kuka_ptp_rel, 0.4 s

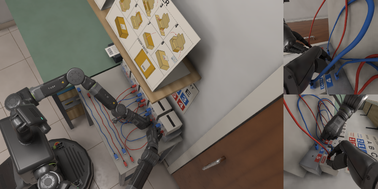R joints 100 57 -91 88 113 -30 -93, 667 -243 125, 81 2 -59, -2 100 0, 1, tips 16 35 124, 16 58 126, 6 45 63, -10 42 57, -22 42 52. L joints 108 2 -120 73 27 -20 23, 668 -133 45, 82 -1 -57, 1 100 0, 0, tips 16 -37 125, 15 -59 126, 6 -45 64, -10 -43 57, -22 -41 51. Torso joints 183. Base. Camera 270 -489 1544, 27 32 -91, 86 -50 8

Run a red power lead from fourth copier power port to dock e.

R: PTP_REL {A1 -0.33, A2 -0.64, A3 0.37, A4 -1.06, A5 0.41, A6 -0.26, A7 -0.66}
R: GRIP(0.1)
R: SET_thumb({thumb_x 1.9, thumb_y 12.5, thumb_z -7.3})
R: SET_index({index_x 3.0, index_y -13.1, index_z -7.9})
R: SET_ring({ring_x 0.3, ring_y 0.7, ring_z -0.9})
L: PTP_REL {A1 -0.17, A2 -0.14, A3 -0.37, A4 -1.13, A5 0.32, A6 1.00, A7 -0.28}
L: GRIP(0.0)
L: SET_thumb({thumb_x 2.0, thumb_y -14.3, thumb_z -7.2})
L: SET_index({index_x 3.3, index_y 13.3, index_z -8.0})
